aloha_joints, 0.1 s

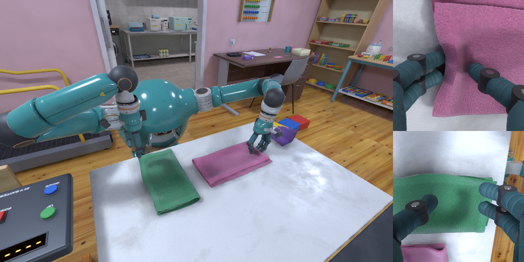R joints 148 80 -62 121 130 -109 -98, 384 -179 883, -5 0 -100, -100 -3 5, 44, tips 0 -32 145, 12 30 146, -12 30 146. L joints 127 98 -68 114 -67 93 -41, 488 286 779, 1 -14 -99, 2 -99 14, 26, tips 0 19 145, 12 -23 147, -12 -25 146. Torso joints 176. Base. Camera 903 -248 1279, -72 42 -55, 48 88 3
[2.221, 1.702, -1.181, 1.983, -1.174, 1.629, -0.708, 0.20, 0.000, 0.019, 0.145, 0.012, -0.023, 0.147, -0.012, -0.025, 0.146, 2.582, 1.399, -1.087, 2.114, 2.266, -1.898, -1.715, 0.35, 0.000, -0.032, 0.145, 0.012, 0.030, 0.146, -0.012, 0.030, 0.146, 0.176, 0.000, 0.000, 0.000]

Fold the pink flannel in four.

[2.213, 1.698, -1.185, 1.991, -1.172, 1.611, -0.701, 0.14, 0.000, 0.014, 0.145, 0.012, -0.018, 0.147, -0.012, -0.022, 0.146, 2.583, 1.398, -1.088, 2.112, 2.266, -1.898, -1.716, 0.35, 0.000, -0.031, 0.145, 0.012, 0.030, 0.146, -0.012, 0.031, 0.146, 0.176, 0.000, 0.000, 0.000]
